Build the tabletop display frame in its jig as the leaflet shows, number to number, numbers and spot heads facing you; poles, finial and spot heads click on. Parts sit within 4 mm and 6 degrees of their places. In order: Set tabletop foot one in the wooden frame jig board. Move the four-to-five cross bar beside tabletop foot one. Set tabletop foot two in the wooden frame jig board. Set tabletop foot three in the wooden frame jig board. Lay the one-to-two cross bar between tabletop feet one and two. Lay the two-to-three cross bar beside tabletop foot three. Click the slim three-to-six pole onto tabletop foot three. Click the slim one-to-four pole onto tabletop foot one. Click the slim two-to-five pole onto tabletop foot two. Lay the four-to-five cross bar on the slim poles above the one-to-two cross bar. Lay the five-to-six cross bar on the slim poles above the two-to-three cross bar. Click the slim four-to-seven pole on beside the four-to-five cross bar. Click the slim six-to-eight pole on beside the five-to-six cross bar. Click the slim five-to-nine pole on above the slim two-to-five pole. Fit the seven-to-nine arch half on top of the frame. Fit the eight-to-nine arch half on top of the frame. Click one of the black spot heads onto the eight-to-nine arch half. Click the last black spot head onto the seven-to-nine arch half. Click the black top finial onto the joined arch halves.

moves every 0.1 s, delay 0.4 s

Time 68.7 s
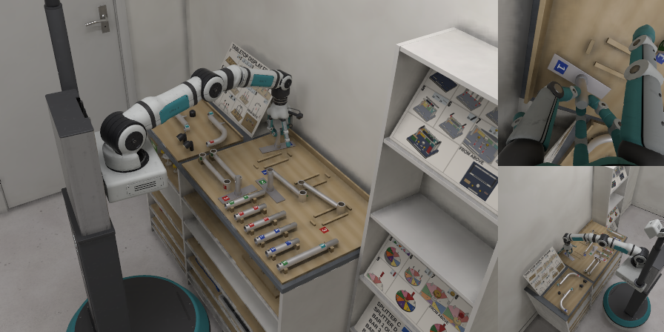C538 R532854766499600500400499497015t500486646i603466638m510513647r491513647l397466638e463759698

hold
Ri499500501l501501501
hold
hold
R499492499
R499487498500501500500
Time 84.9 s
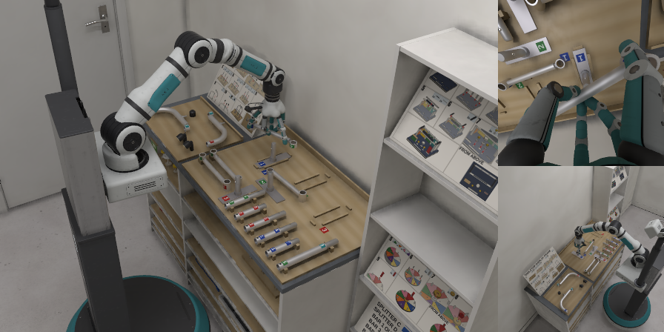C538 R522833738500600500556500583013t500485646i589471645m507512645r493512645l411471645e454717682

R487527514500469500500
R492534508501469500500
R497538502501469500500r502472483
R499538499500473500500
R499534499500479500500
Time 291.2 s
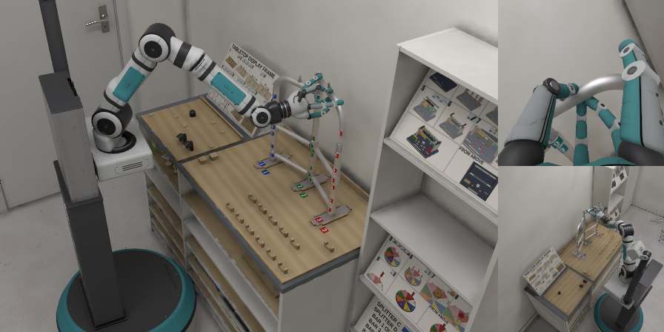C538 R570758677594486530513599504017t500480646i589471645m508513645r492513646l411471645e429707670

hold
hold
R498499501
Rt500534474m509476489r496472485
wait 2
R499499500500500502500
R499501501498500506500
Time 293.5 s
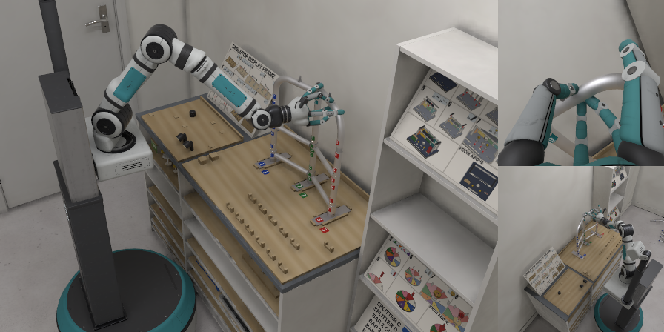C538 R570767677595497530503600501017t500480646i589471645m510513645r492513646l411471645e430708670

R499504500
R499504500
R499503500
R499501500
hold
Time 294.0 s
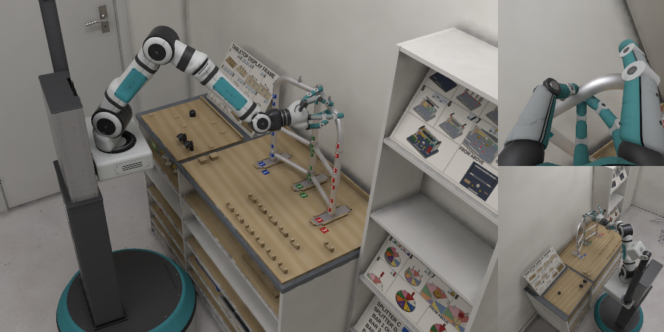C538 R570770677595497530503600501017t500480646i589471645m510513645r492513646l411471645e431709670

R499501500t500534473m506477489r496472485
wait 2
R499500500t500523486m502486495r499483492
R499499500t500504498m501498499r500497499
Rt500499500m500501500r499500500
R498498499m501501500r499501500
R496498499t500500499
R494498498t500500499m502501500r498501500
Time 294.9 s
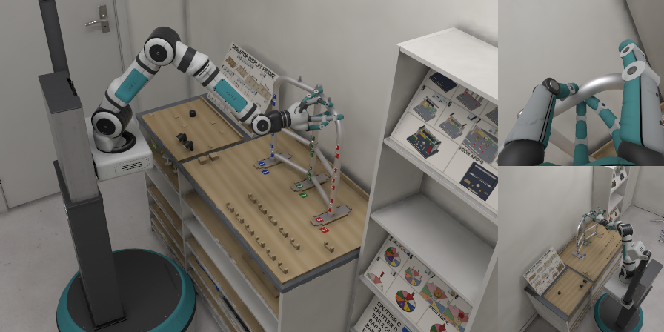C538 R570771677595496530503600501018t500479646i589471645m509512645r492512646l411471645e432709670

R490499497t500497499m504503500r497503500
R485499496t500492500i511497494m507508501r492509500l489497494
R480500495t500489500i515496491m508511501r491511500l485496491
R477500494t500488501i518494488m508512502r490512501l485495491
R480499494t500489501i512496491m508512501r491511501l488496491
R486499496t500490501i510497492m507510501r492510501l490497492
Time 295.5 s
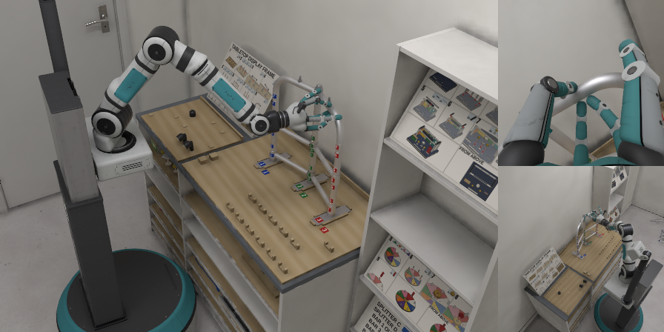C538 R568771676595496530503600501023t500477646i589471645m511514645r490515646l411471645e431708670

R493499498t500494500i506498495m505507500r495507500l495499496
Rt500498500l494498495
Ri502499498l496499496
Rl497499497
Rm500501500
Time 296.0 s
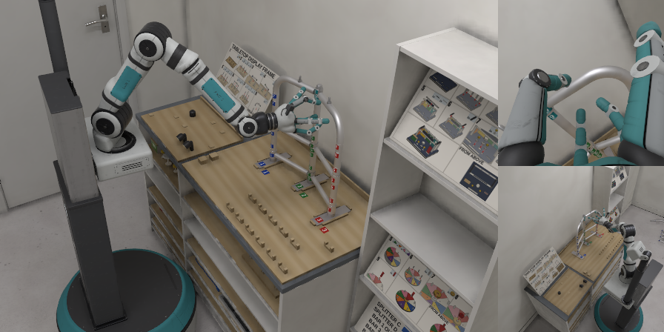C538 R558771673595496530503600501063t500459647i610464632m523531647r477531647l393465634e425705669

Rt500493502i497501503m504506502r496506502l501500500
Rt500478504i488504510m513518504r487518504l509503507
Rt500462502i479507515m522531502r478531502l518506512
Rt500463498i476508514m524533498r476533498l520506511
Rt500471495i482506509l514504506
Rt500486496m509512496
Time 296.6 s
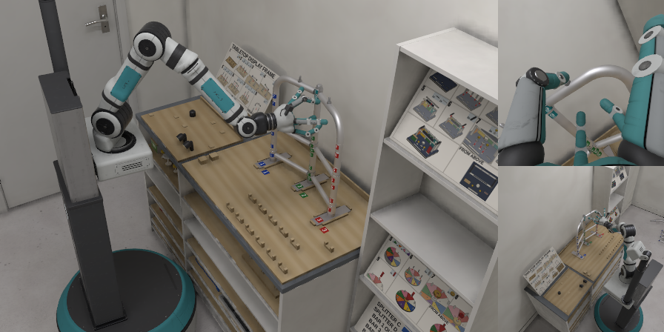C538 R558771673595496530503600501082t500451649i610464632m529539649r471539649l394466635e425705669

hold
Rt500499500
hold
hold
R499496500e500497500
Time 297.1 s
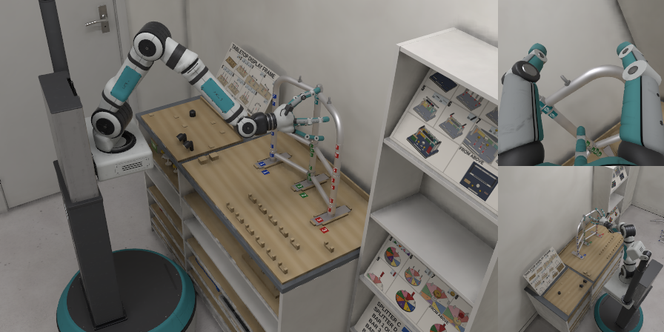C538 R558771673595496530503600501158t500410646i586472646m552572647r448572647l415472647e425705669

R499491500e500492500
R499486500e500487500
R499483500e501483500
R499479500e500480500
R499475499e498478501
R499473499e497478501
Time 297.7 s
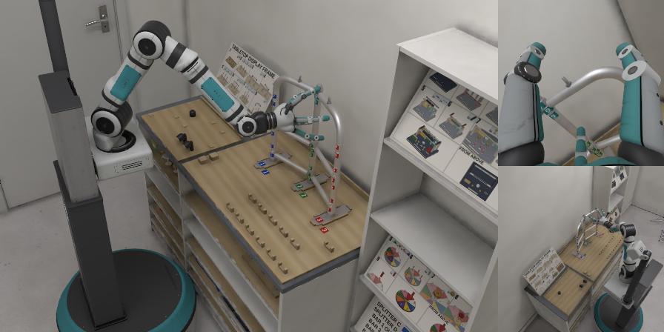C538 R558770673595496530503600501158t500410647i585472646m553573646r448572647l415472646e425703669

R498475500e498479501
R498478500e500480500
R499480500e501480500
R499479499e500479500
R499479500e500479500
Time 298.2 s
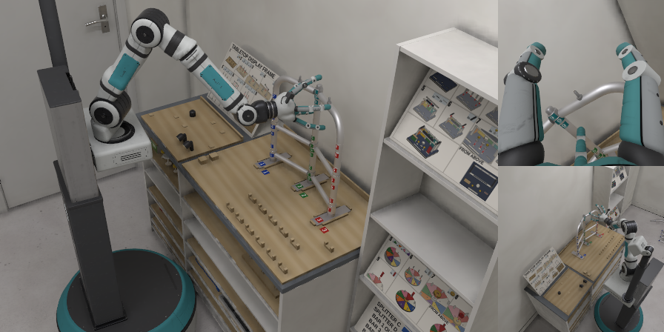C538 R558757673595496530503600501158t500410647i585472646m553573646r448572647l415472646e424690669

R498478500e500479500
R498477500e500479500
R499478499e500479500
R499479499e501480500
R499479500e500480500
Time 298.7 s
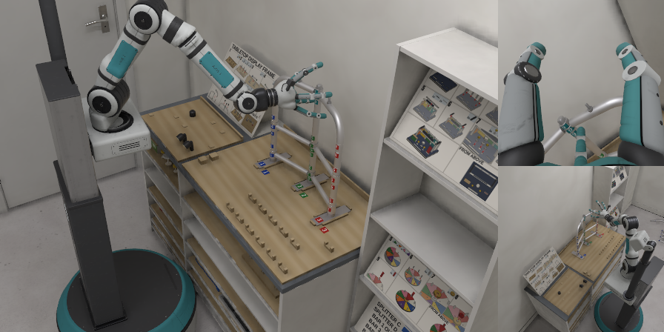C538 R558746673595497530503600501158t500410647i585472646m553573646r448572647l415472646e424679669

R498478500e500480500
R498479500e500480500
R499478499e500480500
R499479500e501480500
R499479500e501479500
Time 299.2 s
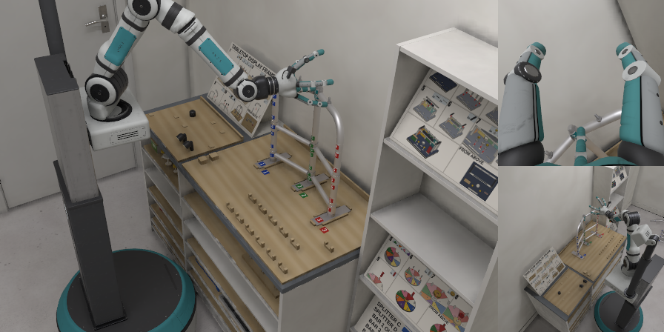C538 R558735673595497530503600501158t500410647i585472646m553573646r448572647l415472646e424668669

R498479500e501479500
R498477499e500479500
R498478499e500479500
R499478500e500479500
R499479500e501480500
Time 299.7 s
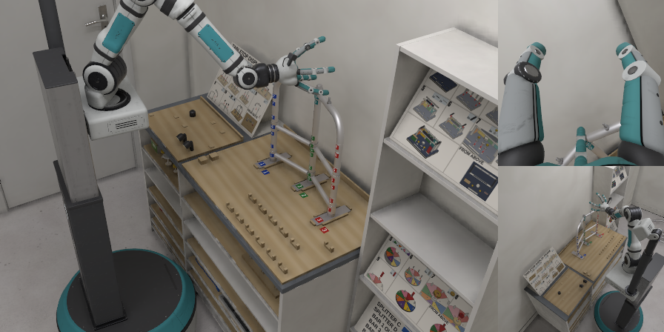C538 R558725674595497530503600501158t500410647i585472646m553573646r448572647l415472646e424659669

R499478500e500479500
R498478499e500479500
R498480499e501480500
R498484500e503482499
R499489500e503487500
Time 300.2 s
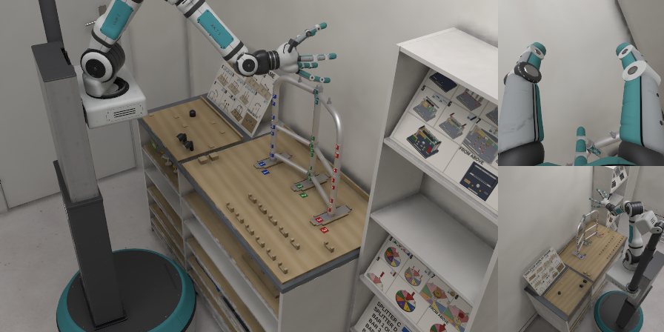C538 R558714674595496530503600501158t500410647i585472646m553573646r448572647l415472646e424648669

R499494500e502493500
hold
hold
hold
R493504503503500502500t500504500i496501500m498497500r502497500l504501500
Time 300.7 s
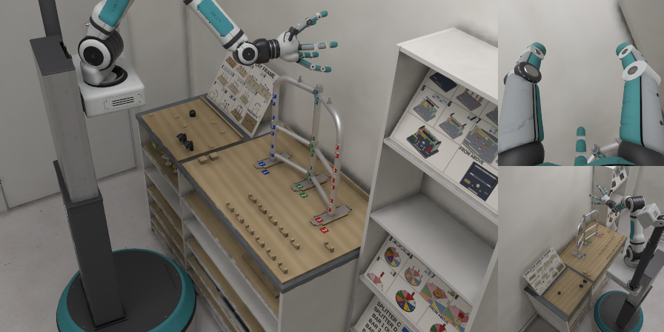C538 R558705673595497530503600501158t500410647i585472646m553573646r448572647l415472646e425638669

R486512508507500506500t500507500i493503500m496494500r504495500l507503500
R478521514511501510500t500510500i490503500m494492500r506492500l509503500
R471528518515501513500t500510500i490503500m494491500r506492500l510504500
R465536522520502516500t500509500i490503500m493491500r506491500l510503500
R463539524523503518500t500507500i489504500m493491500r506491500l511503500
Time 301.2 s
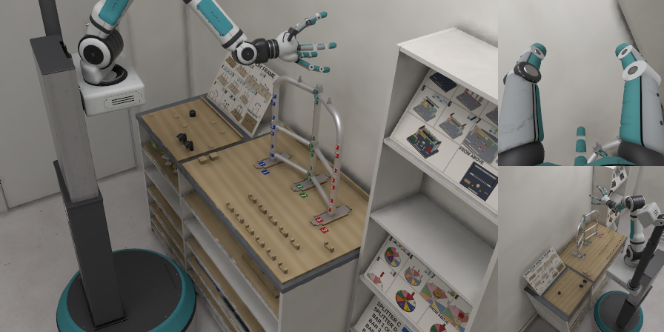C538 R556707675595499530499600506156t500414647i582473647m551570647r450569647l419473647e424637670

R463540524524504519500t500505500i489504500m493491500r506491500l511503500
R463539524525505520500t500505500i489504500m493491500r506491500l511504500
R464538523524506520500t500506500i489504500m493491500r507491500l511504500
R465537522524507520500t500508500i489504500m493490500r507491500l511504500
R466536521524508519500t500509500i488504500m493490500r507491500l511504500
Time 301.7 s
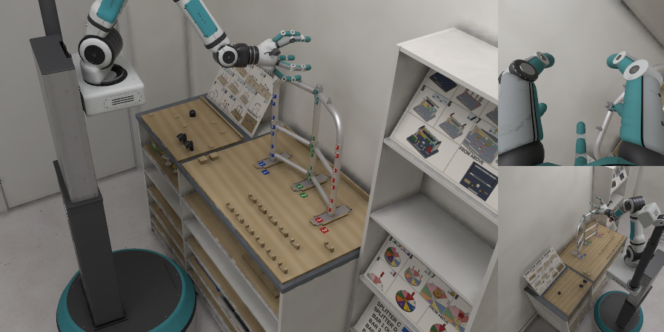C538 R540725685595515528474589538128t500426647i568478647m542558647r458558647l432478647e420634673

R466536521523509519500t500509500i488503500m493490500r507491500l511504500
R467536522522510520500t500509500i488503500m493490500r507491500l511504500
R467536522522511520500t500509500i494502500m494492500r507491500l510503500
R467536521521512520500t500509500i495502500m497496500r503496500l505501500
R467536521521513520500t500510500i496501500m498497500r503496500l504501500
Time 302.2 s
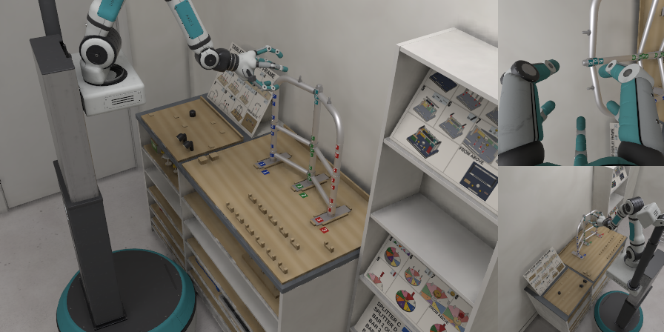C538 R519749698588539528456545578096t500438647i550484647m531542647r468543647l450484647e418633679

R467536521520514520500t500510500i497501500
R466536521519514521500t500504499i494502499m495494498r505493498l508503498
R466536522518515521500t500514496i479507493m487482493r513481493l521507493
R466538522516517521500t500503500i501500500m500501500r499500500l499500500
R465540523515518521500i505498501m504505501r496505501
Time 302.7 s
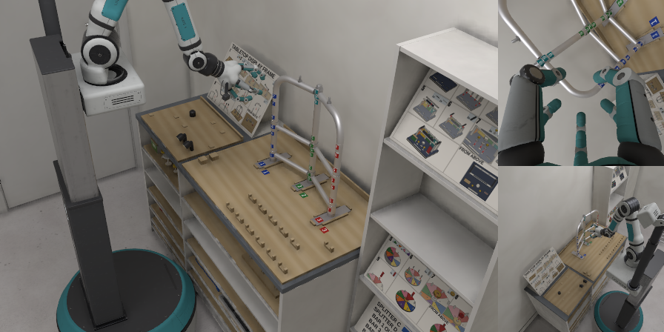C538 R503767709577557528467499594075t500451647i541486647m526535647r474536647l458486647e420635684

R464540524514519521500m507510503r493510503l489496503
R462541524512520521500i505498501
R461542525511520521500
R461543525509520519500
R461543525507519518500
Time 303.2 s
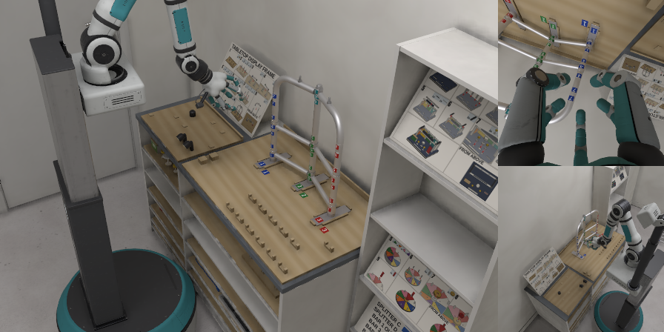C538 R484789721559576526505464593063t500459647i537488646m523532646r477531646l463488646e427640695

R461543525505518517500
R461543525503518515500
R461543525502517513500
R461544525501515512500
R461544525501512510500
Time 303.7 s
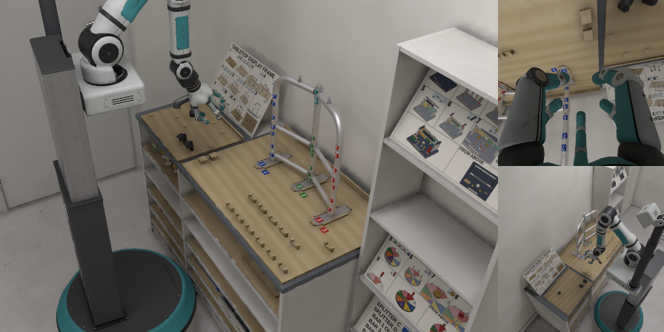C538 R462813735538590521552460576068t500458647i540487646m524534646r475534646l460487646e433653716

R463543524500511508500
R469539520500508506500
R478534515500506505500
R489525509
R497516504
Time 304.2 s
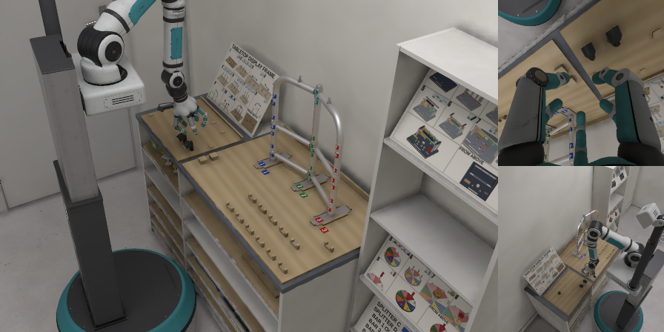C538 R441837749523596514578473556068t500458647i540487646m525534646r475534646l460487646e429673740

R500508500
hold
hold
hold
hold
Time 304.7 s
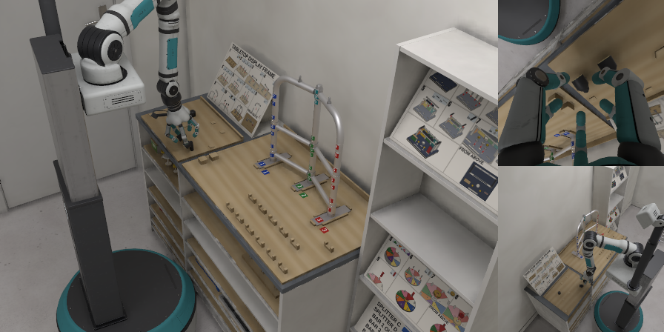C538 R433852755519598511584478550068t500458647i540487646m525534646r475534646l460487646e423689752

hold
R501499498
hold
R500499498
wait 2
R501505499t500503499i499501500m500499500r501499500l501501500
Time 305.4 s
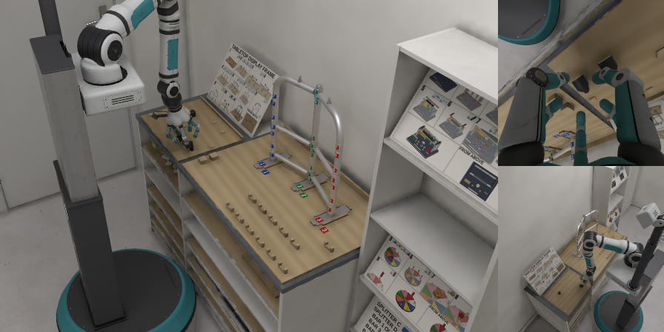C538 R433852755519598511583478550068t500458647i540487646m525534646r475534646l460487646e424690751

R502512499501500500500t500506499i496502500m498497500r503496500l504502500
R503515500t500506500
R502514500i496501500m498497500r503496500l504501500
R502512501t500504500i496501500m498497500r503496500l504501500
R501510501t500505500i496501500m498497500r503496500l504501500
R501508501t500505500i496501500m498497500r503496500l504501500
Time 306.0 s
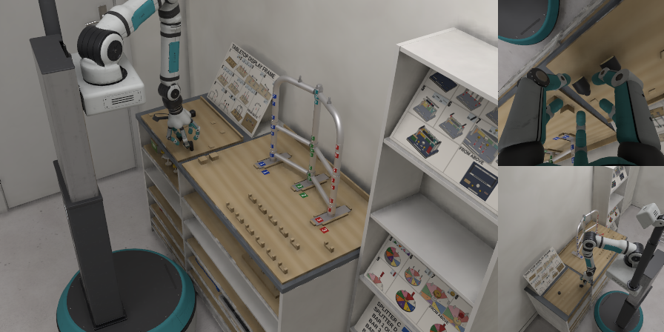C538 R434857755519598512584478550061t500463646i537488646m523532646r477531646l463488646e425694752

R500506501t500505500i496501500m498497500r503496500l504501500
R500503501t500505500i496501500m498497500r503496500l504501500
R499501500t500505500i496501500m498497500r503496500l504501500
R499500499t500505500i496501500m498497500r503496500l504501500
Rt500505500i496501500m498497500r503496500l504501500
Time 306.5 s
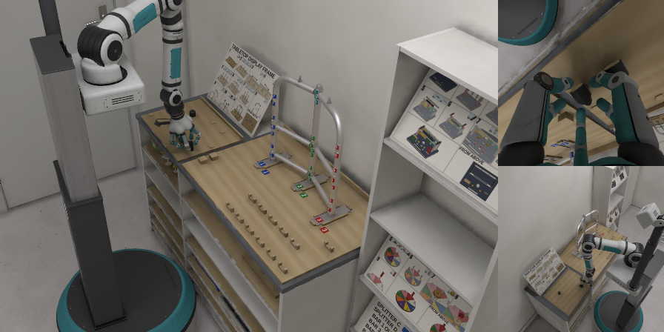C538 R435863756519597512584478550049t500469647i532490646m521528646r481526646l468490646e426700753

Rt500505500i496501500m498497500r503496500l504501500
Rt500505500i496502500m498497500r503496500l504502500
Rt500505500i496502500m498497500r503496500l504502500
Rt500501500i496502500m498497500r501500500l504502500
Rt500499499i496501500m498497500l504501500
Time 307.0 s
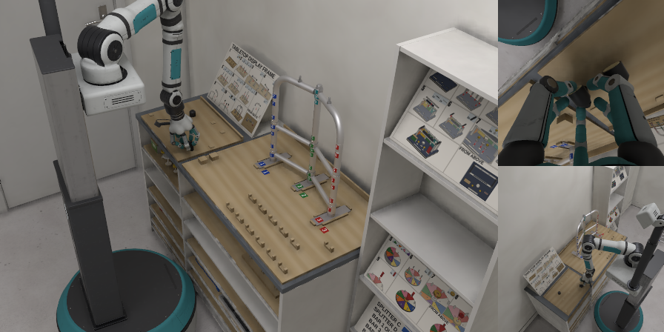C538 R435863756519597512583478550037t500476647i527491646m518525646r485521647l473491646e426700753

Rt500499499i496501500m497497500r500500499l504501500
Ri498500500m500501500l504501500
Rt500507497i492503496m495493496r506492495l508502496
Rt500519490i475508484m485479485r517477484l525508484
R500494499t500529481i462512469m476467471r525467469l537512469
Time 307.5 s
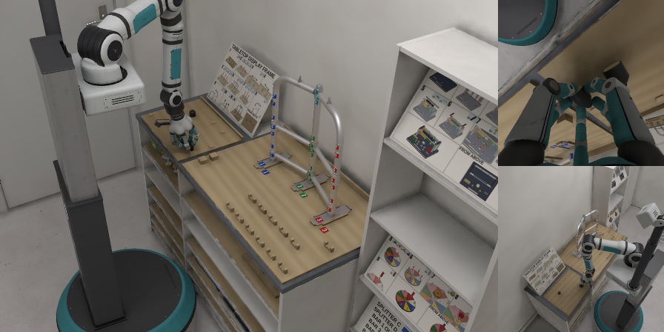C538 R435863756519597512583478550032t500478647i522493647m516521647r486520647l479493647e426700753

R499488499t500525484i466510474m479473478r522471475l533510475
R499481499t500522486i470509479m482477482r520475479l529509479
R501476498i470508479
R510471493500503500500m481478482
R521467486500506501500
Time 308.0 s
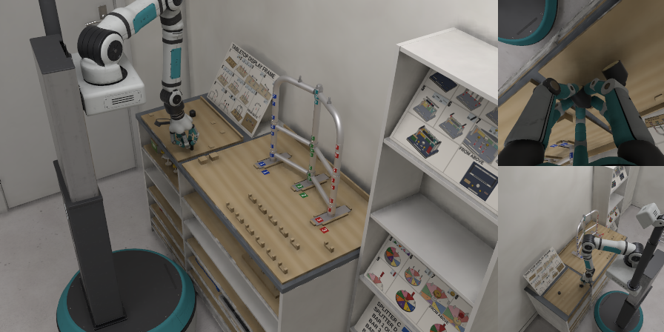C538 R435862756519597512583478550026t500481645i520494645m514518645r487517645l481494645e426699753

R533464480500509503500
R541462475499511503500t500523485i468508477m480476480r522474477l531509478
R545461473499511503500t500526482i464509472m478473476r524471472l534510473
R545461473500510504500t500529479i461510468m476471472r526468467l537511469
R545462472501509503500t500530478i460511466m475470470r526467465l539511467
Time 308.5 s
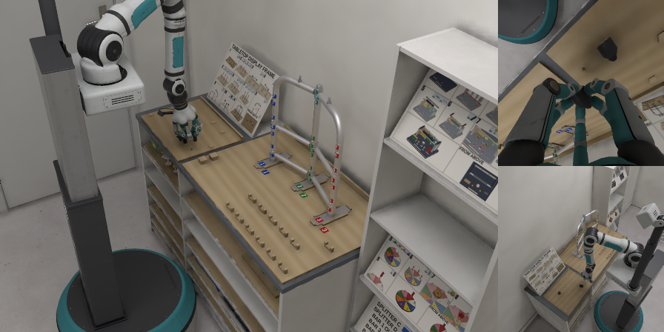C538 R441847753518598511586479545026t500481645i520494645m514518645r487517646l481494645e428686747

R544463472501508503500i460510466
R541464474501506503500r527467465
R540466474501505502500
R540466472501504502500
R543464472500503502500
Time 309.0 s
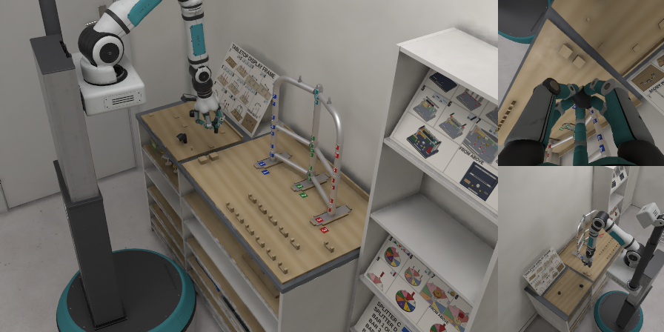C538 R468824738513599508595485527026t500481645i520495645m514518645r487516645l481494645e441663719

R545462472500502502500
R545462472500501502500
R545462472
R545461473500499501500
R544461473500498501500
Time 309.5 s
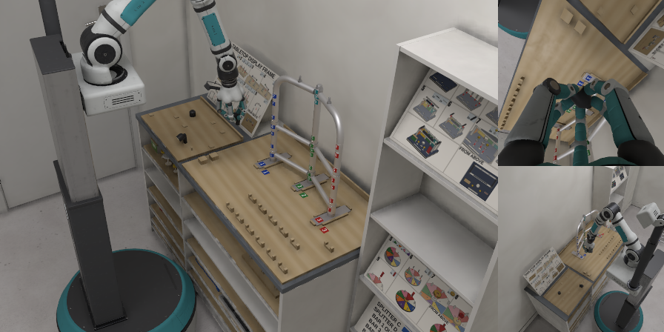C538 R491805725509599509597489521026t500481645i520495645m514518645r487516645l481494645e441653701

R545461473499498501500i460509466m474470470l538510468
R545462473499498501500
R544462473499497500500
R544462473499497499500
R544462473499497499500
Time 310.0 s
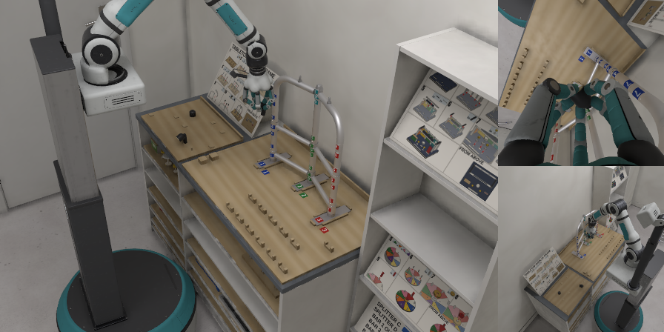C538 R513787712507599510597491522026t500481645i520495645m514518645r487516645l481494645e441650692

R544462473499498498500i460508466m474471470r528468465
R544461473498498497500
R543461473498498496500
R543462473498498495500
R539468476499499494500
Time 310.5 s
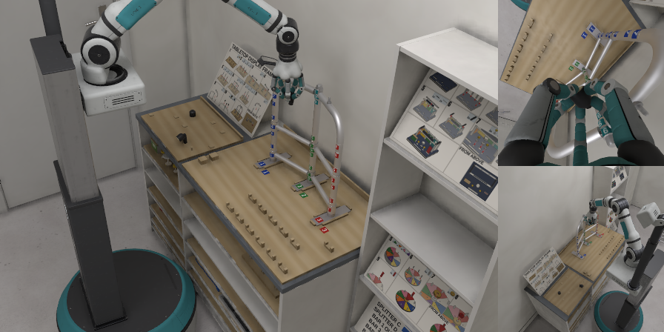C538 R538766698506599508596492527026t500481645i520495645m514518645r487516645l481494645e445653685

R533477480499500494500
R522491487499500496500
R510503493
R502507498t500530477i459507466m473472470r529468464l538509468
hold
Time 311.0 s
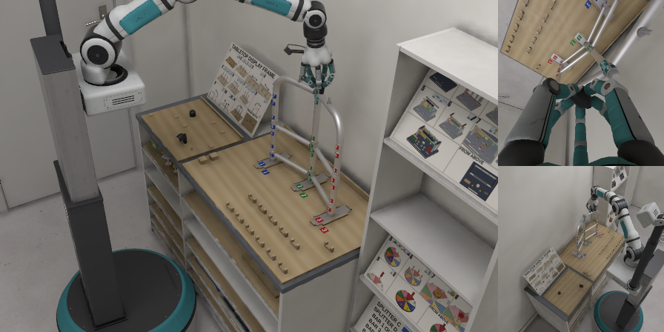C538 R563747684515599506594484530026t500481645i520494645m514518645r487516645l481494645e454663679

R498500500500500499500
hold
R499499500
hold
R498500500501500498500
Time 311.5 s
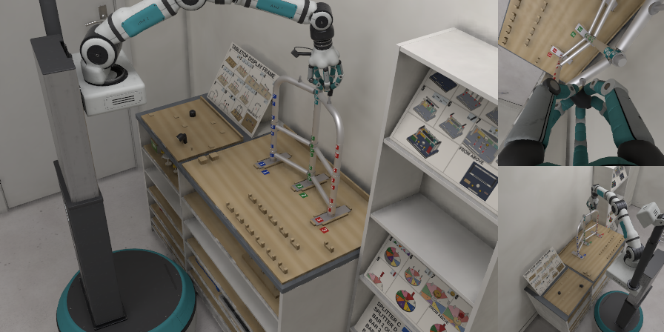C538 R566749682516599505594483530026t500481645i519494645m514518645r487517645l481494645e456666678

R497502500502501496500
R496503500502501497500
R497504500
R499505500
R500505500
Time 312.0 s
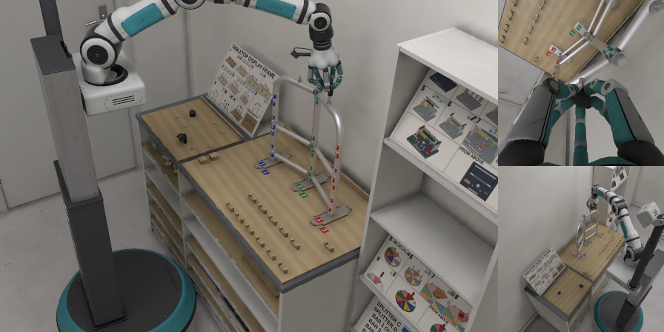C538 R566749682518598506593481530026t500481645i519494645m514518645r487517645l481494645e455665678

R499505500i459506466m472472471l538508469
R498505500
R498505500
R498506500
R499507500
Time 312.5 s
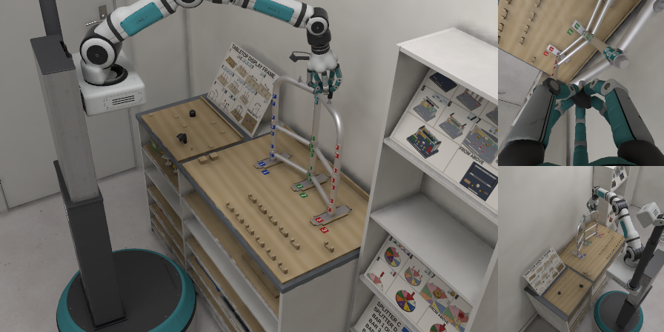C538 R566752682520598508593479529026t500481645i519494645m514518645r487517645l481494645e454664678

R499507500
R498507499
R498509499
R499510500i459505466m471473471r530469464
R499498500500500500500
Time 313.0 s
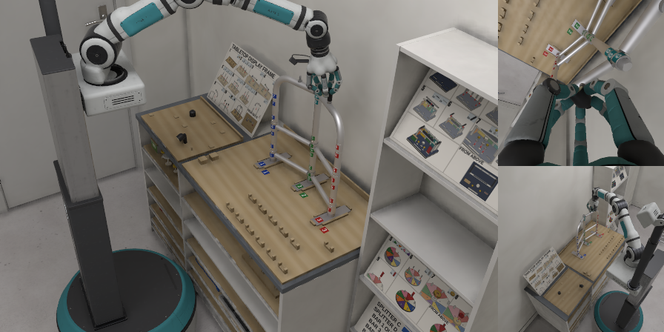C538 R566754682521598508593478529026t500481645i519494645m514518645r487516645l481494645e455665678

hold
hold
hold
hold
hold
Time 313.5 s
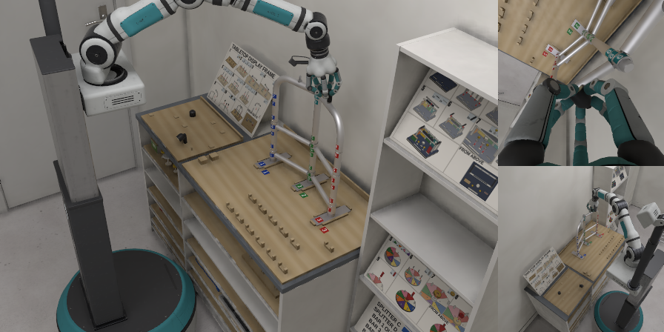C538 R566755682521597508593478529026t500481645i519494645m514518645r487517645l481494645e455665677

hold
Rt500529478i460506467m472473471r529468464l537508471
R498499499500500501500t500515491i479504488m486486489r516483487l520504489
R497500499t500499500i499500500m500499500r501500500l501500500
Ri500499500m500501500r500501500l499500500
Ri500500499m500501500
R498497500t500500499i500500499r500500499l500500499
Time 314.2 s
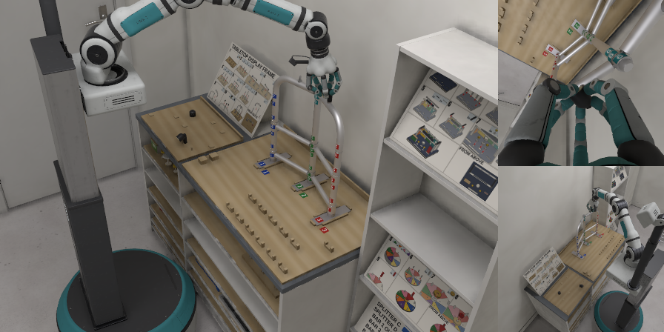C538 R566755682521598508593478529026t500481645i519494645m514518645r487517645l481494645e455665677

R498494500i500500499m500501499r500501499l500500499
R497486499t500495500i504498500m503504500r498504500l495498500
R494478500t500489500i510496500m506509500r495509500l490496500
R485473503500501500500t500485501i513495501m508512501r493511501l487495501
R476476509501501499500t500486501i513495501m508512501r493511501l487495501
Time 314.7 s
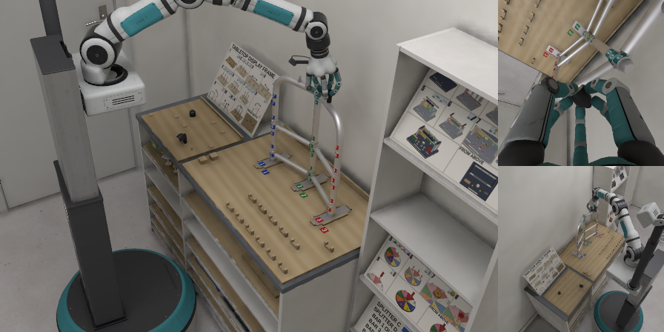C538 R565755682520598508593479529031t500478646i522494646m515520646r485518646l479494646e455665677

R464494518502501501500t500489501i511496501m506509501r494509501l489496501
R455516526503501505500
R453530530503502506500t500497500m501502500r498503500l496499500
R454534530503502505500m499500500
R453535529503503504500m499499500
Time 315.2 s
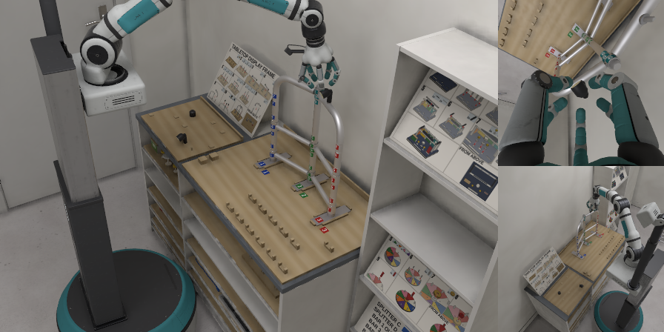C538 R560745683521597508593478528057t500464646i533489646m523530646r479529647l467489646e448656678

R453534528502503504500
R453534528502503504500
R454534529502503503500
R454535529502503502500
R454534529502503502500
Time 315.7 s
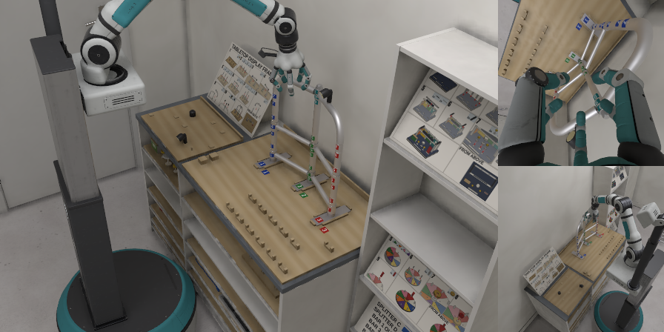C538 R533761700513598513596484523068t500458647i540487647m525534646r475534647l460487647e437646684

R453534528501502502500
R453535528500502502500
R454535528
R454534529500501500500
R454534529499500500500
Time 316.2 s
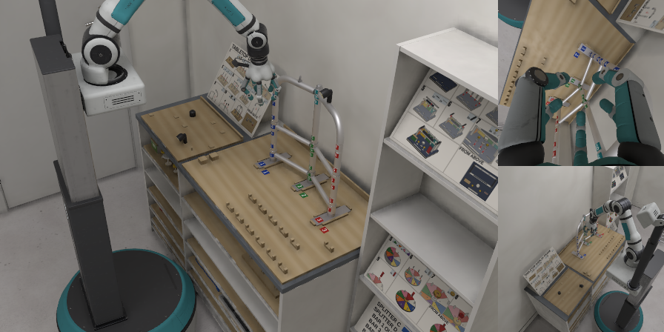C538 R508780716509598515598488517068t500458647i540487647m525534646r475534647l460487647e434644691

R453535528499499500500
R453535528499497500500
R454534528498496499500
R454534529498495498500
R453534529498494498500
